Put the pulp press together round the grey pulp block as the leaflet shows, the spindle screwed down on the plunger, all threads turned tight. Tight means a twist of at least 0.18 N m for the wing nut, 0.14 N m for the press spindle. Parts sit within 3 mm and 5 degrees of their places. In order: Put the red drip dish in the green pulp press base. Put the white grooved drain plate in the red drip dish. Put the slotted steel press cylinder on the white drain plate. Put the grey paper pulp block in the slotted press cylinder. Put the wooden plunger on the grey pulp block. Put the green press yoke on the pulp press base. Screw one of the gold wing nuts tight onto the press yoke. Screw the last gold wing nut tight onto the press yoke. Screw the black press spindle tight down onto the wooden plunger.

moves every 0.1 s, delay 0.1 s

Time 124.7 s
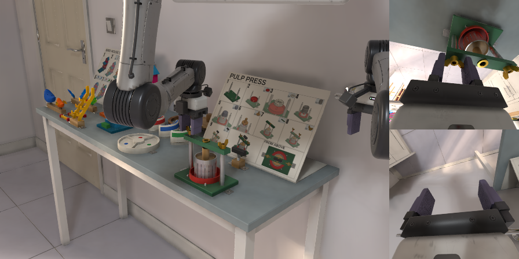C520 R608577451503600498438504578094e582542375 L501599521500600500573500432037e471555445

L501500501501528500500
L501500501501544500500
L501500501500555500500
L501500501500560500500
L501500500500561500500e452487534
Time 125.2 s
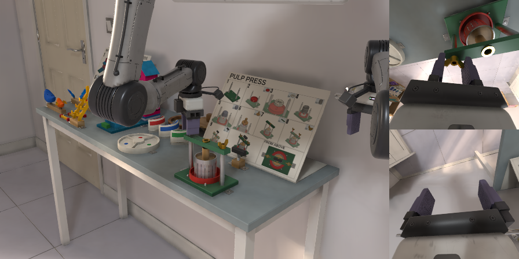C520 R607577451503600498438504578094e582542375 L501599521500600500522500402037e461554450

L501500500500561500500
L501500499500560500500
L501500499500561500500
L501500499500561500500
L501500498499560500500
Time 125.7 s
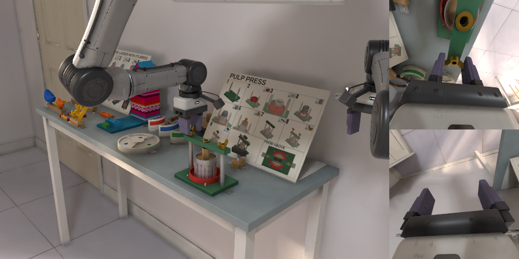C520 R607577451503600498438504578094e582542375 L501600522500600500415500447037e436544472

L500500498499560500500e479479538
L500500498500560500500
L499500498500560500500
L499500498499560500500
L499500498499561501500
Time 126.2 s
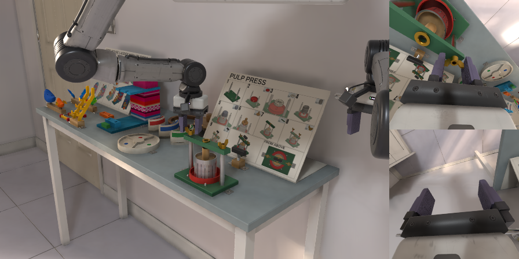C520 R608577451503600498438504579094e582542375 L501600522500600500409500542037e429536487

L498500499500561501500
L498500499500560501500
L498500499500560501500
L498500500500560501500
L498500500500560501500
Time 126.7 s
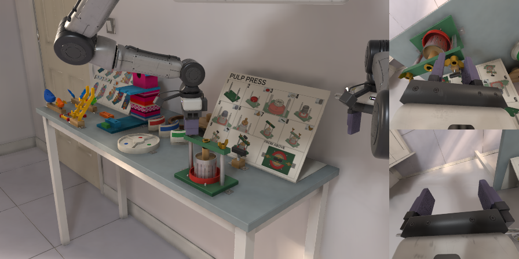C520 R608577451504600498438504578094e582542375 L501600521500600500497500600037e426527501

L498500500500561501500
L498500501500561501500
L498500501501560500500
L498500501501560500500
L499500501501560500500
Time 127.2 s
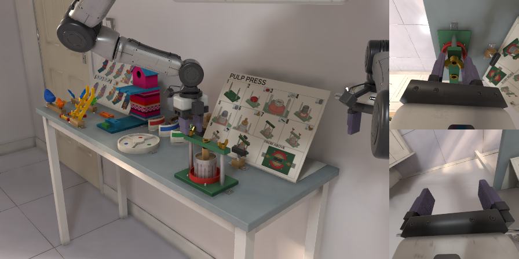C520 R608577451504600498438504578094e582542375 L501600521500600500588500547037e427520511

L499500501501560500500
L499500501501558500500
L500500501500550500500
L500500501500538500500
L500500501501521500500
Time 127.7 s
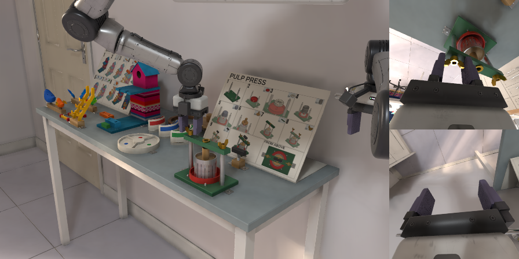C520 R608577451503600498438504578094e582542375 L501600521500600500581500441037e429514520

hold
L500500501500501500500
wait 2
L500500501500500500510
L500500501500500500509
hold
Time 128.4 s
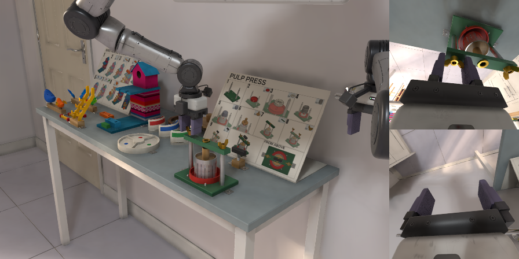C520 R608577451503600498438504578094e582542375 L501600521500600500573500432037e429514520

hold
L501500500500498500500
L500500500500486500500
L500500500500471500500
L500500499500456500500
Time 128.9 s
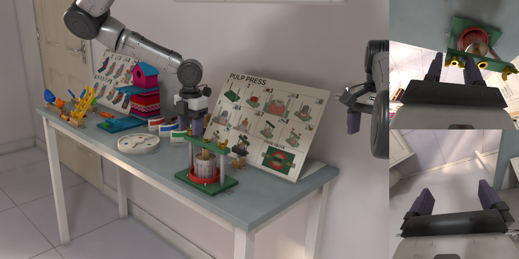C520 R608577451503600498438504578094e582542375 L501600521500600500578500438046e429514520

L500500500500446500500
L500500500500441500500
L500500500500440500500
L500500499500440500500
L500500500500440501500
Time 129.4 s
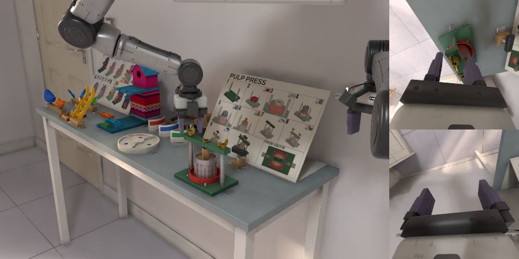C520 R608577451503600498438504578094e582542375 L501600521500600500596500529046e427519512

L500500500500439501500
L501500500501440500500
L500500499501440500500
L500500500500440500500
L500500500500440500500
